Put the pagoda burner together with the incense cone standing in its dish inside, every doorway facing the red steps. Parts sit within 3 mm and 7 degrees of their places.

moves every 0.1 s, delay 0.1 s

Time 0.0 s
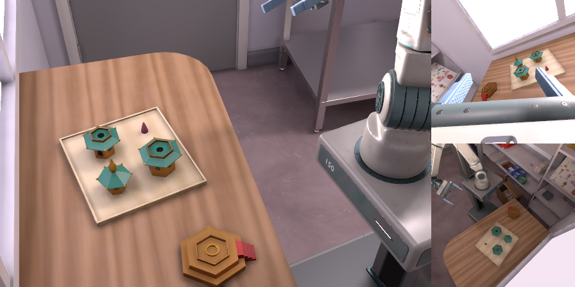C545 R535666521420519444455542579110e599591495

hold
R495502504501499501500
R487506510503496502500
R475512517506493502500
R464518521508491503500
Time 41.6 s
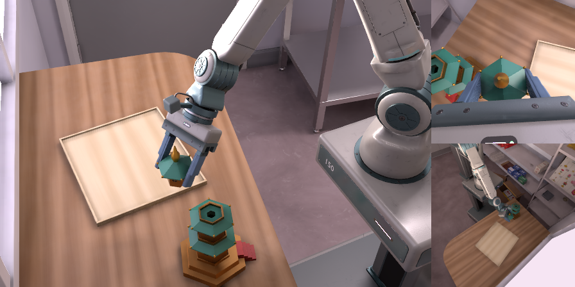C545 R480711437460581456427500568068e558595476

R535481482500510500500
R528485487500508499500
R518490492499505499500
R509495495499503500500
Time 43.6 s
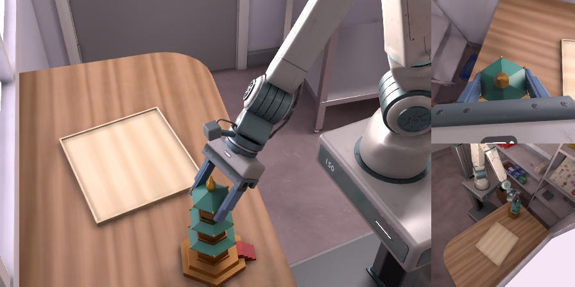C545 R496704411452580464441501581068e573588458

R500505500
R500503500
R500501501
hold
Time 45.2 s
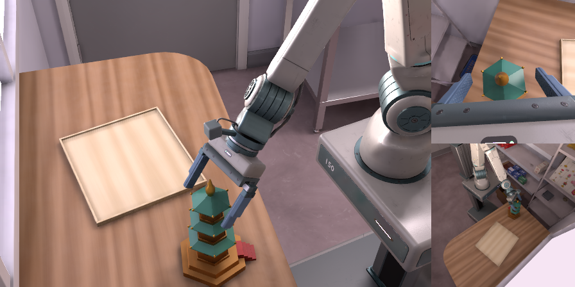C545 R496702412452580464441501581110e574587458

R502488501e510498509
R502488502e514497499
R503489501501499499500
R503489501
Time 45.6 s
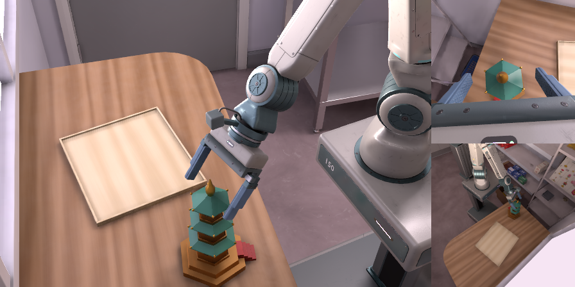C545 R497697412452580464441501581110e578586461

R503489502
R509483506
R519473511
R529469516
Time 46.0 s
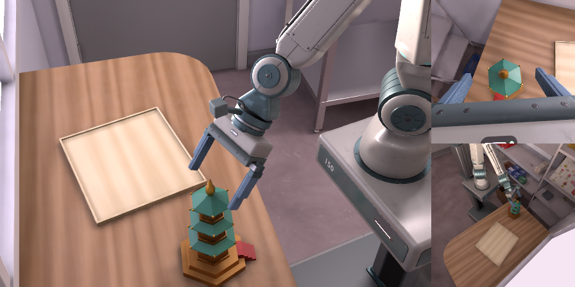C545 R500691414453580464440501580110e587585457

R534472519
R530478518
R523484514
R514491508
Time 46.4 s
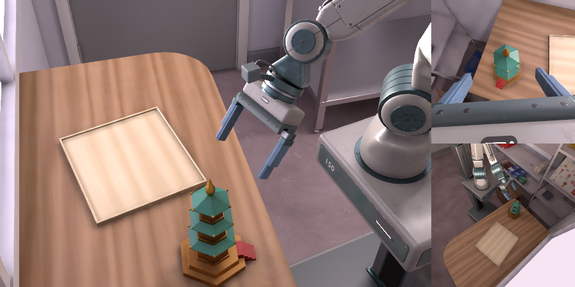C545 R513679421452580464441500580110e614586449

R505497503
R500500501
hold
hold
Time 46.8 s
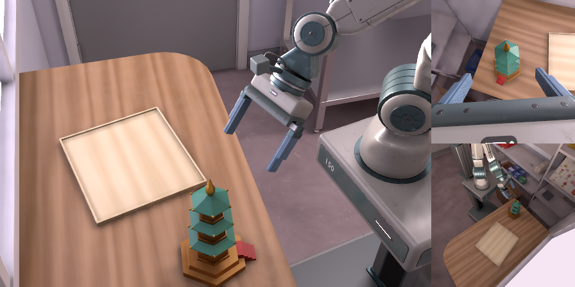C545 R515678423453580464440501580110e620588447

hold
hold
hold
hold
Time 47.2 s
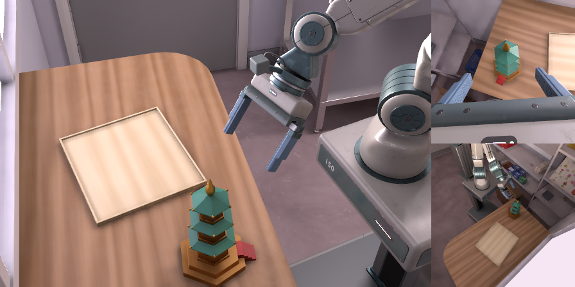C545 R515678423453580464440501580110e620588447

hold
hold
hold
hold
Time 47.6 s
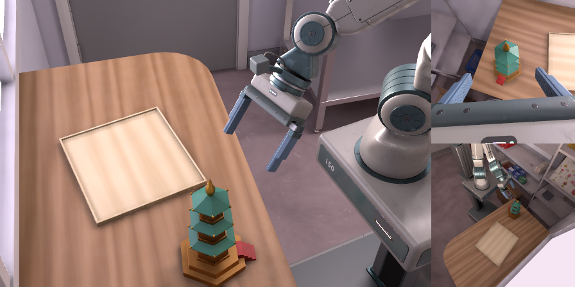C545 R515678423453580464440501580110e620588447

done
